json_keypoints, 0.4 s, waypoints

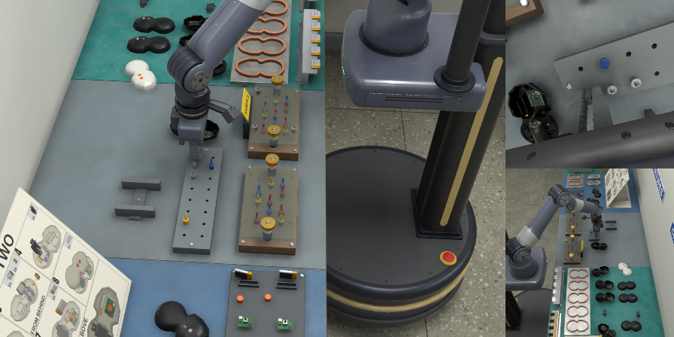R 493 336 838, 0 0 -100, 2 100 0, 10. Base. Camera 318 1344 1902, 4 -67 -74, -100 -6 0
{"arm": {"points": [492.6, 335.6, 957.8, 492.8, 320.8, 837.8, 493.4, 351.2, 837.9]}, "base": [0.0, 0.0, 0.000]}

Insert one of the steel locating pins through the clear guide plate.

{"arm": {"points": [486.2, 338.4, 990.7, 486.5, 328.8, 870.6, 486.9, 349.0, 870.7]}, "base": [0.0, 0.2, 0.000]}
